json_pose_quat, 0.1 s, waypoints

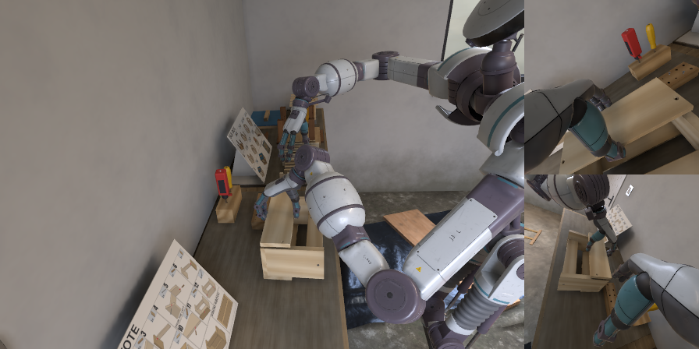R 591 -278 1110, -1 0 -100, 54 84 0, 119, tips 22 -13 152, 30 128 154, 6 131 155. L 646 -10 999, -1 0 -100, -100 5 1, 89, tips 21 -4 154, 30 -113 155, 6 -114 154. Base. Camera 536 945 1704, 14 -86 -49, -99 -11 -9
{"right": {"position": [0.591, -0.278, 1.110], "rotation": [0.005, -0.280, -0.960, 0.000], "gripper": 0.119, "thumb": [0.022, -0.013, 0.152], "index": [0.030, 0.128, 0.154], "middle": [0.006, 0.131, 0.155]}, "left": {"position": [0.646, -0.010, 0.999], "rotation": [0.003, 0.691, -0.723, -0.002], "gripper": 0.089, "thumb": [0.021, -0.004, 0.154], "index": [0.030, -0.113, 0.155], "middle": [0.006, -0.114, 0.154]}, "base": [0.000, 0.000, 0.000]}

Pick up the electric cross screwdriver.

{"right": {"rotation": [0.004, -0.285, -0.959, -0.004], "index": [0.029, 0.129, 0.154], "middle": [0.006, 0.130, 0.155]}, "left": {"position": [0.646, -0.010, 0.995], "rotation": [-0.002, 0.686, -0.727, -0.001], "gripper": 0.074, "thumb": [0.022, -0.036, 0.152], "index": [0.029, -0.093, 0.155], "middle": [0.006, -0.103, 0.153]}, "base": [0.000, 0.001, 0.000]}
